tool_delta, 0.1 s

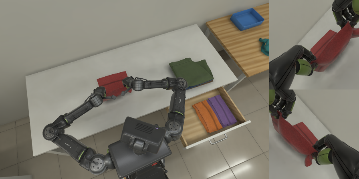R -74 1076 526, -1 100 1, -60 -2 80, 0, tips 13 50 120, 23 57 126, 4 58 126, -13 51 121, -28 53 109. L -240 1076 462, 0 100 2, 10 2 -99, 0, tips 17 -48 121, 21 -58 126, 4 -54 124, -12 -51 121, -28 -53 109. Base. Camera 2066, -2 90 43, 100 2 0

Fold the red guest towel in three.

R504483515504501500500t507528482i497476489m501488494r500501500l500501500 L504517515496501500500t504470481i498523490m501509496r500500500l500500500 B500500500
